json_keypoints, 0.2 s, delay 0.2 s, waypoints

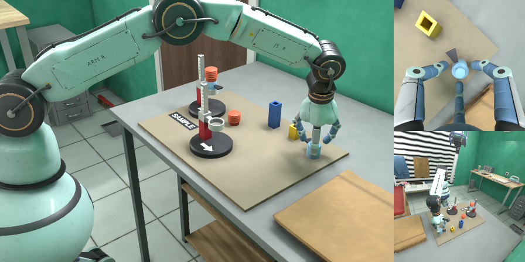R 535 -394 55, 17 8 -98, -3 -100 -9, 50, tips 0 -33 147, 29 17 146, -29 17 146. Base. Camera -312 -800 639, 61 61 -52, 69 -72 -3
{"arm": {"points": [514.6, -404.0, 172.9, 535.8, -359.3, 58.1, 533.6, -429.3, 51.9], "thumb": [0.0, -32.6, 146.8], "index": [28.9, 16.8, 146.3], "middle": [-29.1, 16.7, 146.3]}, "base": [0.0, 0.0, 0.000]}

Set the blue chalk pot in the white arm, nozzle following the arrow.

{"arm": {"points": [515.0, -404.1, 163.3, 537.1, -361.0, 48.6, 534.6, -427.1, 42.5], "thumb": [0.0, -31.4, 147.3], "index": [26.8, 15.5, 146.9], "middle": [-27.4, 15.3, 146.9]}, "base": [-0.2, 0.4, 0.000]}
